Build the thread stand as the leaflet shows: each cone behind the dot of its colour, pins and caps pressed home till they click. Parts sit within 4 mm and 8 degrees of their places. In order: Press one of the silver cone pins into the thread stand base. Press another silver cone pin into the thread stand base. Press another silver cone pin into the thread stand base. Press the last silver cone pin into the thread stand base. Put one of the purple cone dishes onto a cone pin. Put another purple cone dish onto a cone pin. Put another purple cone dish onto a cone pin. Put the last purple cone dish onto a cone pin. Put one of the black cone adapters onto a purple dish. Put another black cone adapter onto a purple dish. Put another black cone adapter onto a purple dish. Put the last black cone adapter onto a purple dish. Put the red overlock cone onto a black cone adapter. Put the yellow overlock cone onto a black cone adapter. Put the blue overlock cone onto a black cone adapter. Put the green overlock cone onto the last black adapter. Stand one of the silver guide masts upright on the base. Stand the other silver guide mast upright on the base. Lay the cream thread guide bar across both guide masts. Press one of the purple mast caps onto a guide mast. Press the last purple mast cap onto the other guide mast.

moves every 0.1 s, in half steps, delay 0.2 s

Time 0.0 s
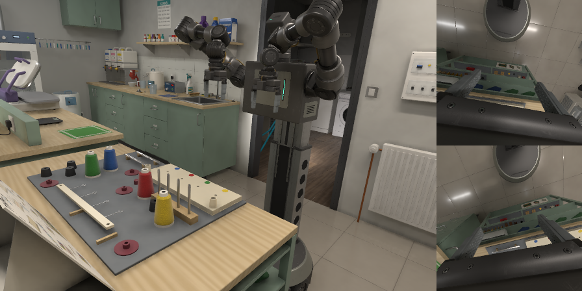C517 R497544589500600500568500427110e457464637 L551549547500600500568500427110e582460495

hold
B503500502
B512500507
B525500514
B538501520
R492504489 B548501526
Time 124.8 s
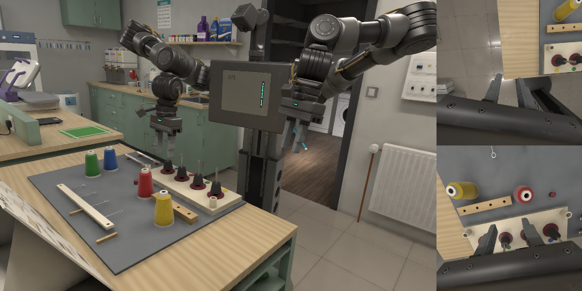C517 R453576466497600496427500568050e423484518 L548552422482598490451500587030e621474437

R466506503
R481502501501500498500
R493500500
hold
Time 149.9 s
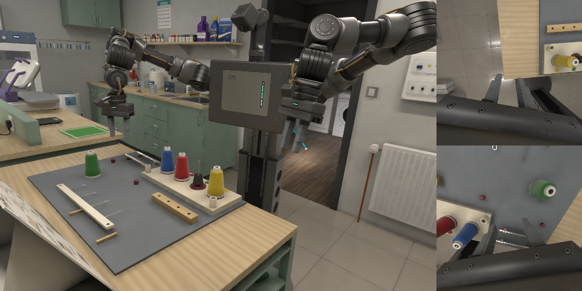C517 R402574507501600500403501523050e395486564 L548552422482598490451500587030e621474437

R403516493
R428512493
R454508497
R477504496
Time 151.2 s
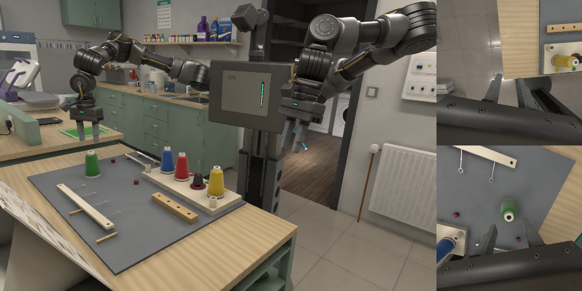C517 R379581505500600500403500523050e393493561 L548552422482598490451500587030e621474437

R500538500e491532500
R500524500
R500510500
hold
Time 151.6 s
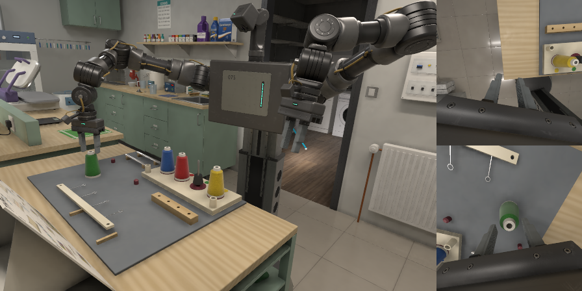C517 R379591505500600500403500523050e391499561 L548552422482598490451500587030e621474437

hold
R500500500500500500460
R500500500500500500460
R500500500500500500460
hold
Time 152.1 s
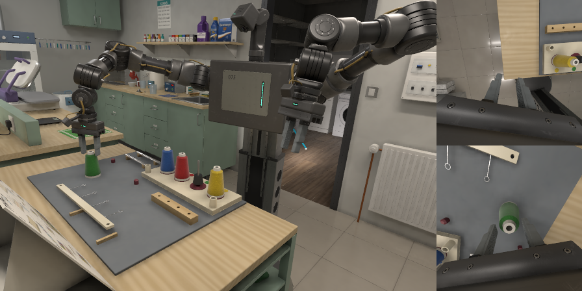C517 R379591505500600500403500523050e391499561 L548552422482598490451500587030e621474437

R500498500500500500465
hold
hold
hold
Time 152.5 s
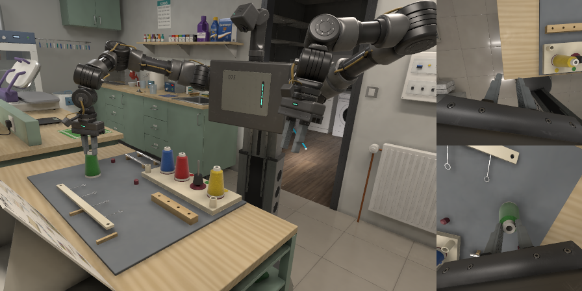C517 R379591505500600500403500523026e391499561 L548552422482598490451500587030e621474437

R502500501
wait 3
R505478499
R515456497
R540438491
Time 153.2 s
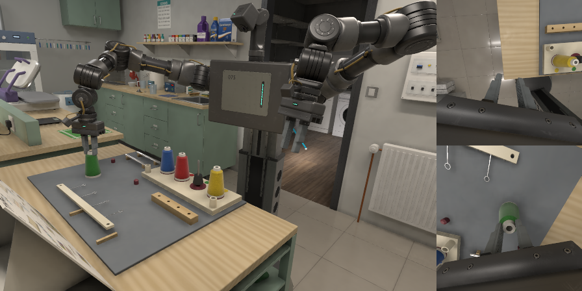C517 R380590505500600500403500523026e391499561 L548552422482598490451500587030e621474437

R566438485
R586440478
R595448476
R599456476e525454473
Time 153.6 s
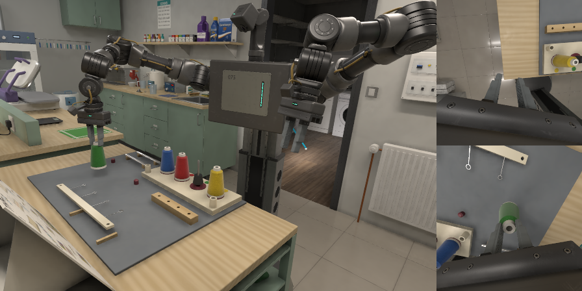C517 R391578502499600500403500523026e393492561 L548552422482598490451500587030e621474437

R602460475e531446467
R603462476e533452463
R606464475
R604468474
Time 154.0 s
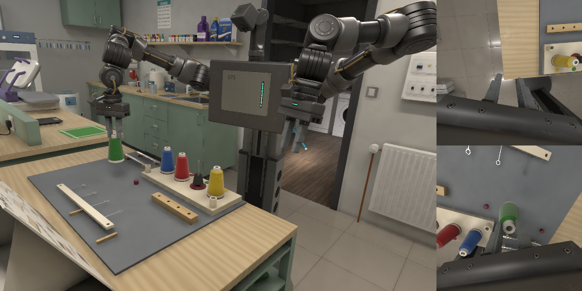C517 R412570497499600500403499523026e399482554 L548552422482598490451500587030e621474437

R604468474
R604472474
R606474475e548470444
R607474474
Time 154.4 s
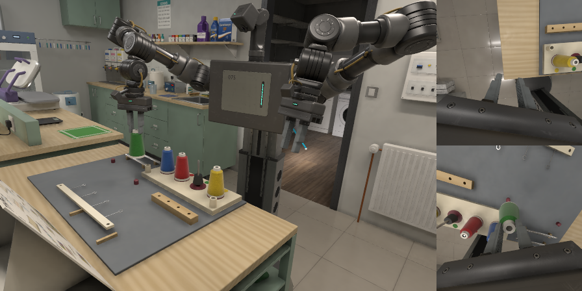C517 R433563492499600500403499523026e406477544 L548552422482598490451500587030e621474437

R607474474
R607478474
R607482474
R606484475
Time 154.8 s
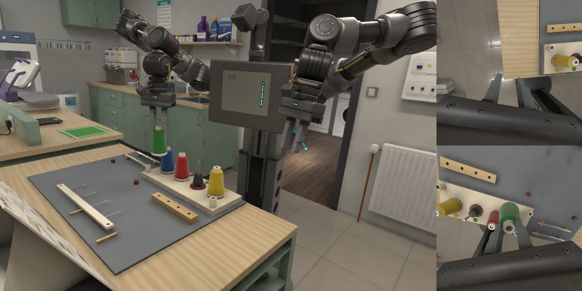C517 R455558487499600500403499523026e417472532 L548552422482598490451500587030e621474437

R606486475e571484444
R596492477e567486451
R581498479e558494459
R555504488
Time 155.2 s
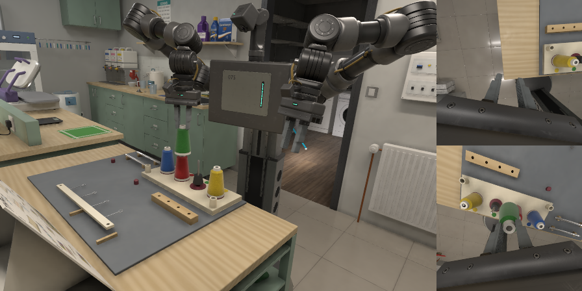C517 R476556482500600500403499523026e432468521 L548552422482598490451500587030e621474437

R533508494
R518510497
R511510497
hold
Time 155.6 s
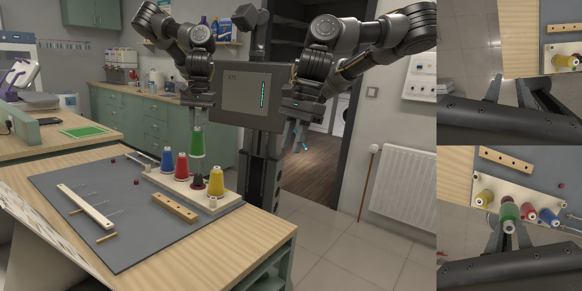C517 R485557479500600500403500523026e438469516 L548552422482598490451500587030e621474437

R503502499
hold
hold
hold
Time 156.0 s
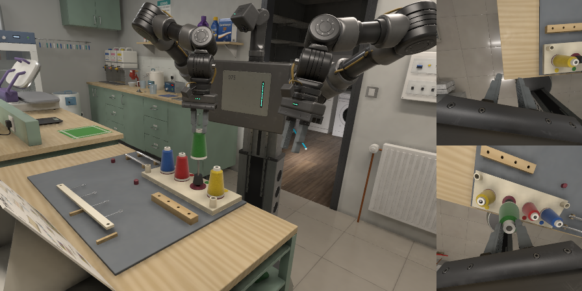C517 R486558479500600500403500523026e438470515 L548552422482598490451500587030e621474437

hold
R500506500
R500514500
R500524500
R498532499
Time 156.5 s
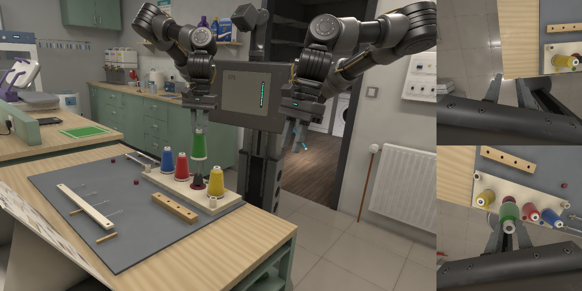C517 R486559479500600500403500523026e438471515 L548552422482598490451500587030e621474437

R500548500
R499564502
R499576502
R500578500
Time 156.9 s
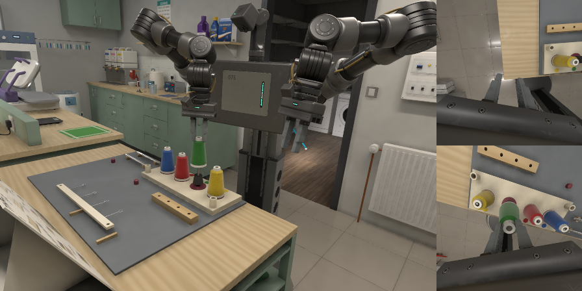C517 R486569479500600500403500523025e437477511 L548552422482598490451500587030e621474437

R500566500e501542478
R500554500e503532483
R500536500
R502522501
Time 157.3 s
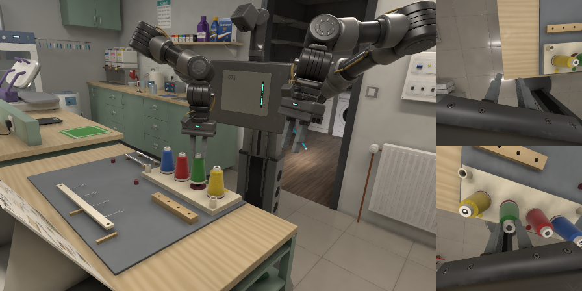C517 R485583479500600500403500523025e437487506 L548552422482598490451500587030e621474437

R501510503
hold
hold
R499506502500500500519
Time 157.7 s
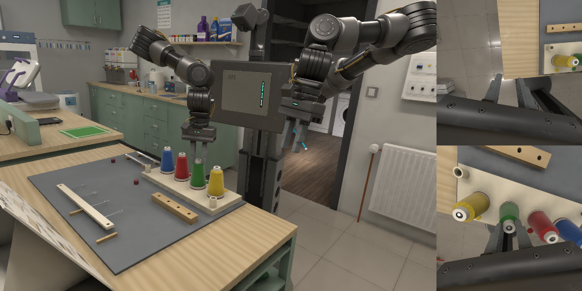C517 R486586479500600500403500523025e437488505 L548552422482598490451500587030e621474437

hold
hold
R500502500
hold
R500498500
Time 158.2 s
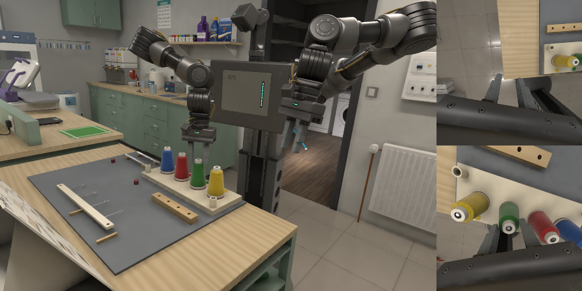C517 R486586479500600500403500523044e437489505 L548552422482598490451500587030e621474437

R500490500
R500476500
R500462500
R500454500
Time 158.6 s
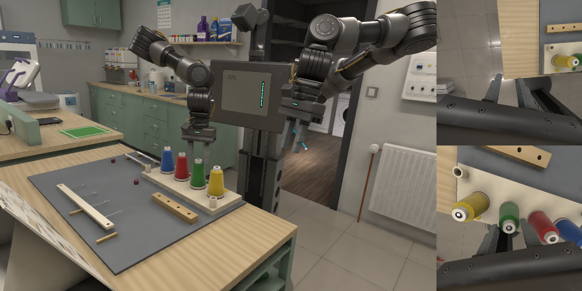C517 R486584479500600500403500523044e437487506 L548552422482598490451500587030e621474437

R500462500
R499480502
hold
R500500500
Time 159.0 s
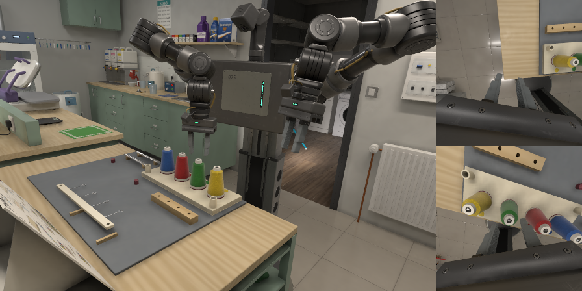C517 R486577479500600500403500523044e437483508 L548552422482598490451500587030e621474437

hold
B500500499
B500500489
B500500471
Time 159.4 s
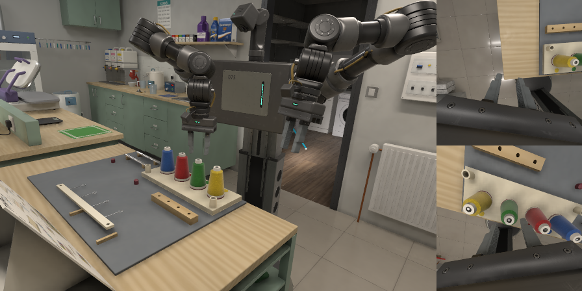C517 R486577479500600500403500523044e437483508 L548552422482598490451500587030e621474437

R496500503 B500500453
R492500503 L492498503 B500500444
L492498503 B500500444
B500500454
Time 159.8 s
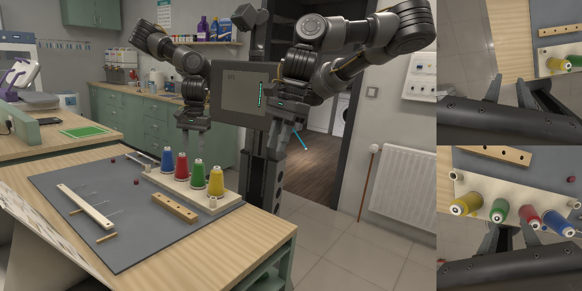C517 R476577486500600500406500534044e431483521 L532552423481598492461500592030e606474429

B500500473
hold
R508500496 L509502497
hold
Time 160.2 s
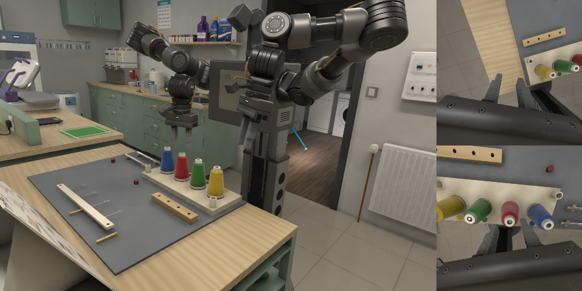C517 R469577493500600500410500543044e428483531 L518552425480598493470500595030e593474424

L500500500
hold
hold
hold
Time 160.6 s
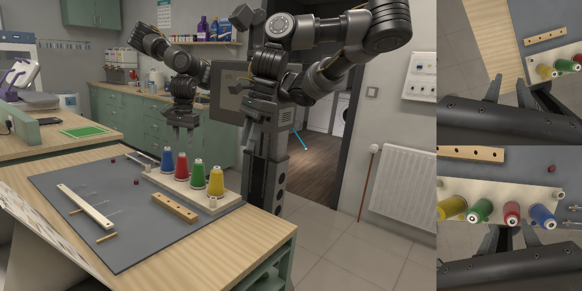C517 R470577493500600500409500542044e428483531 L519552424480598494470500595030e594474424

hold
R483500513495490503492
R461500529488478504500
R434502548477464507500
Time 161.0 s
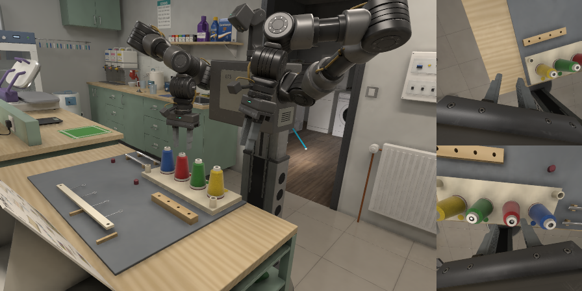C517 R469577493499600499409500540044e427482532 L520552424480598494470500595030e594474424

R419504560470454507500
R412506568467448506500
R412508570468446502500
R414510569468446500500e399562692
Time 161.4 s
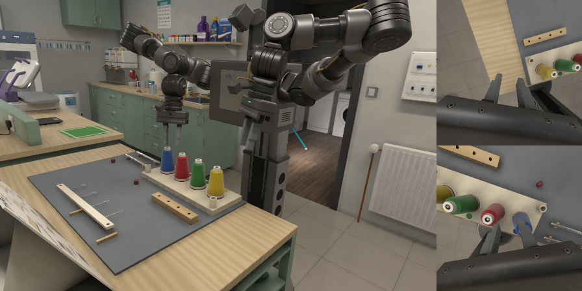C517 R454578504498598479401500511036e411484551 L520552424480598494470500595030e594474424

R414512569467446498500e416582723
R418514570466448493500e448598736
R421516569468448489500e481600732
R420522571470446488500e509590703
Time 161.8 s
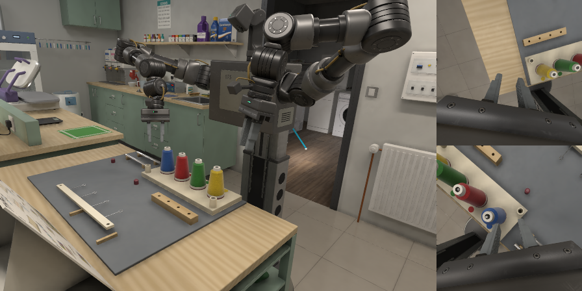C517 R437580518512590459404501474036e394500594 L519552424480598494470500595030e594474424

R423528569471448486500e525570660
R428536565473452485500
R436544559476456484500
R455542542483468488500
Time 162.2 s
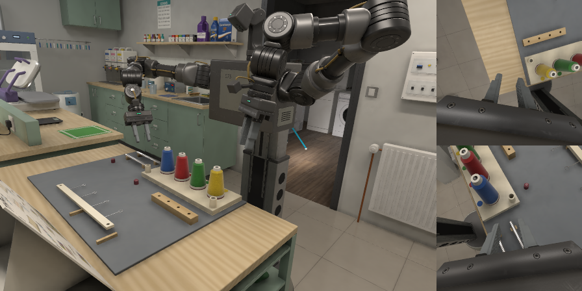C517 R421586533537579450419501442036e397515628 L519552425480598493470500595030e594474424

R472534527490480492500
R487528515497490497500
R493526508499494497500
R497524503
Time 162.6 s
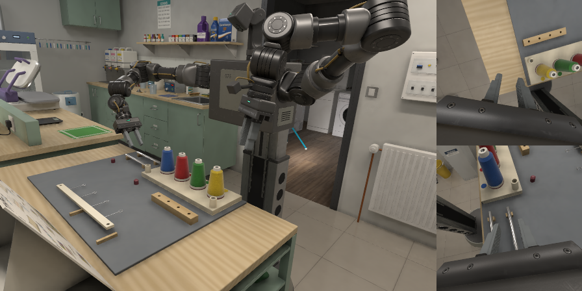C517 R414594539550571451430500429036e398519630 L519552424480598493470500595030e594474424

R497522503500498500500
hold
R499504502
R502500501500500500500
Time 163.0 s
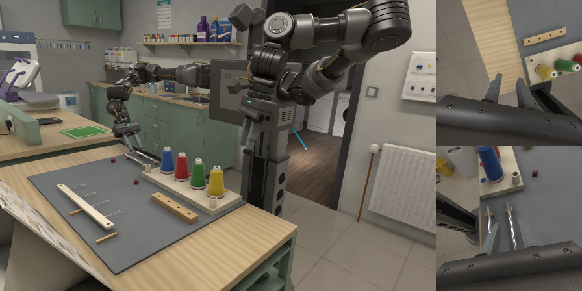C517 R413598540551571452431500427036e397520629 L519552424480598493470500595030e594474424

hold
R500500500
R501514498
R501538496
R503556497
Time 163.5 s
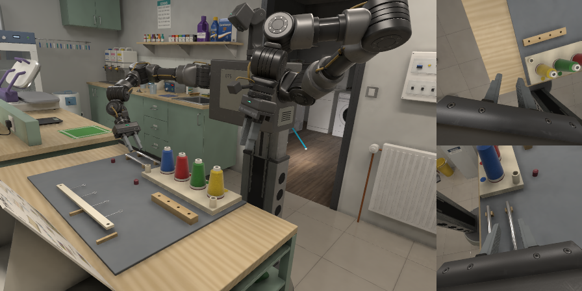C517 R413598540551571452431500427036e397521629 L519552424480598493470500595030e594474424

R501558496
R501546498
R500530500
R502516501
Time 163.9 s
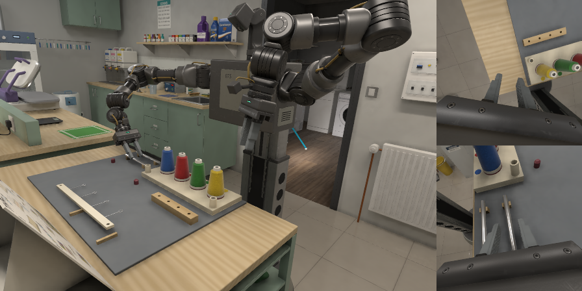C517 R414608539552571452431501427036e396525625 L519552424480598493470500595030e594474424

hold
hold
hold
R498500499500500500464
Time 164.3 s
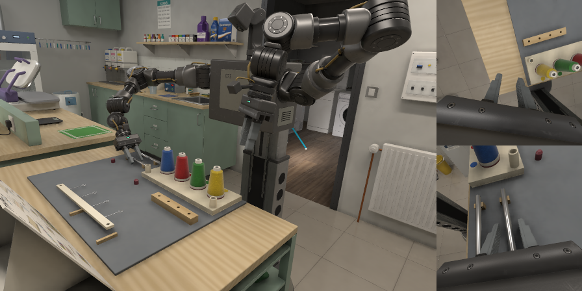C517 R414612539551571452431500427036e396526624 L519552424480598493470500595030e594474424

hold
R500500500
hold
hold
hold
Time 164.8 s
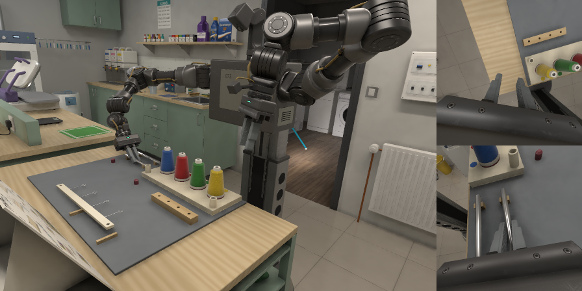C517 R414612539551571452431500427011e396526624 L519552424480598493470500595030e594474424

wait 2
R501474498499502502500
R504448493501504503500
R514432482504512506500
R525430468510522509500e501466509 Le499500502
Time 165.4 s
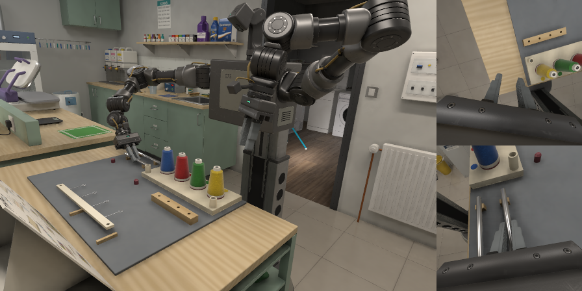C517 R414607539550571451430500428011e396524626 L519552424480598494470500595030e594474424

R536434453517534514500
R545442439522542516500
R552452433527546515500
R555460430531550514500
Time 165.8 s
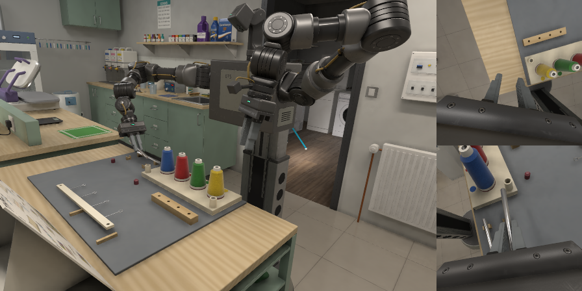C517 R420594530533580450416500445011e396517624 L520552425480598493470500595030e594474424

R555466430532552513500e487424323
R557470430532554511500e507412298
R558476433534554507500e534410292
R562478434535554503500e560418299
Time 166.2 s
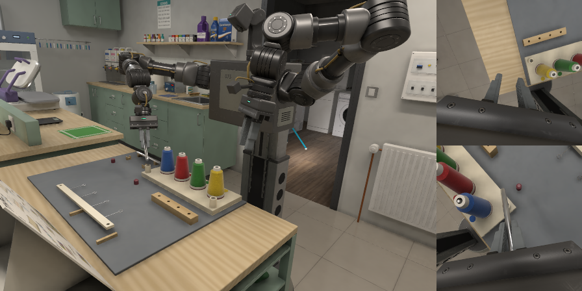C517 R431586516509592462402500478011e393503591 L519552424480598493470500595030e594474424

R561480436534554500500
R563482436535554497500
R565482437533552494500
R567484436532552492500
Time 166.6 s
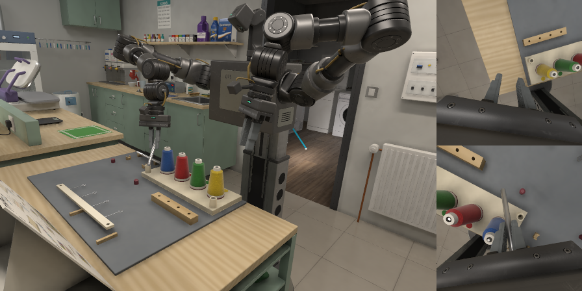C517 R444582502498599485401500516011e407490554 L520552424480598493470500595030e594474424

R567486436531552489500
R570488434528552484500e574506415
R570490434527552482500e575502426
R570490433526552479500e573510431
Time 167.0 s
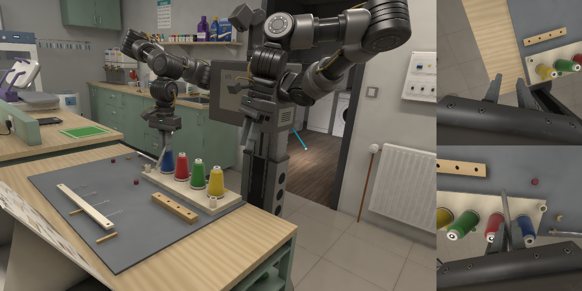C517 R458579489504600507414500551011e423489532 L520552424480598493470500595030e594474424

R571490431524552478500e562526440
R571492431521552475500e553540448
R572492429518552472500
R572492427516552470500
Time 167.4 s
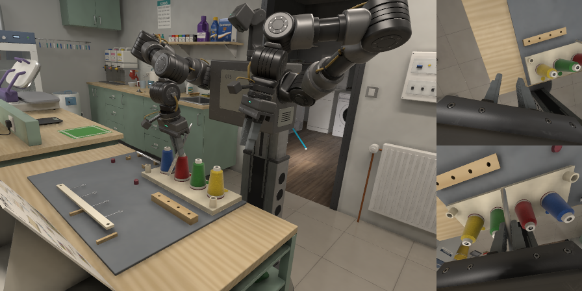C517 R473577475525595520439500579011e437493519 L520552424480598493470500595030e594474424

R572494427514552469500
R573496425511552468500
R574498423506552468500
R567500425504548470500
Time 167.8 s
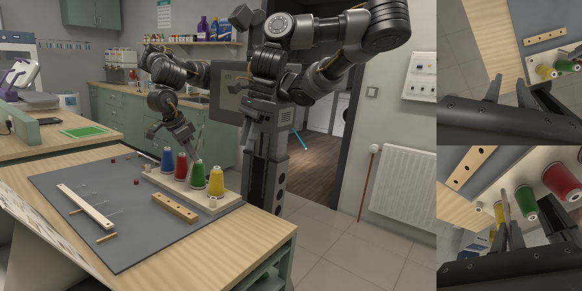C517 R488576460551584515471500596011e444505512 L520552424480598493470500595030e594474424

R555504436502542473500
R539504452501532479500
R525506468498520487500
R512506483498512493500
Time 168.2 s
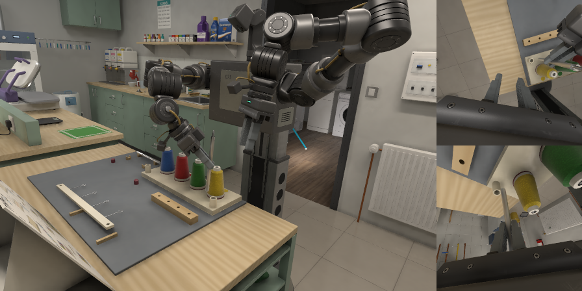C517 R500577447568573500500499600011e445517510 L519552424480598494470500595030e594474424

R504504493
hold
hold
hold
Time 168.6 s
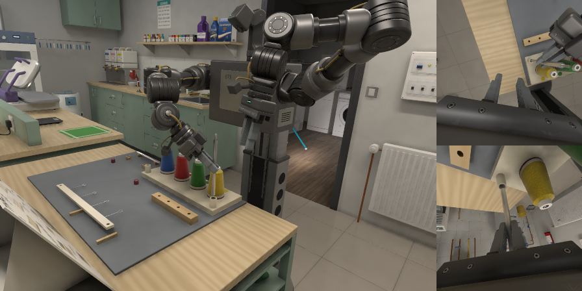C517 R502578444570571496506500600011e445520510 L519552424480598494470500595030e594474424

R502504501
R502508501
R502512501
R500512500
R500512500
R500510500
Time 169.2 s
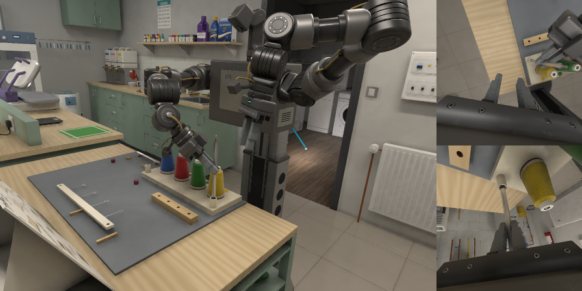C517 R502579444570571496506500600011e445521510 L520552424480598494470500595030e594474424

R500506500
hold
hold
R499510502
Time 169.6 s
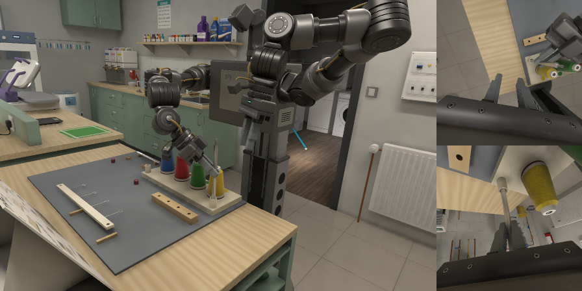C517 R502581444570571496506500600011e445522510 L519552424480598494470500595030e594474424

R499520502
R500524500
R500524500
R500522500
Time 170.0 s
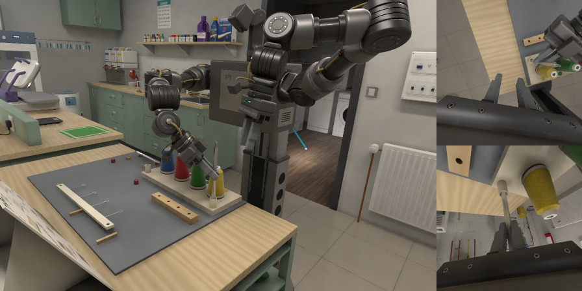C517 R502584444570571496506500600011e446524510 L519552424480598494470500595030e594474424

R500518500
R500510500
hold
hold
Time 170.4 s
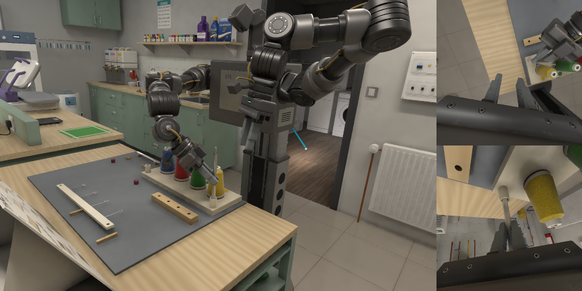C517 R502588444571571496506500600011e446526510 L520552424480598493470500595030e594474424

hold
R500506500500500500523
hold
hold
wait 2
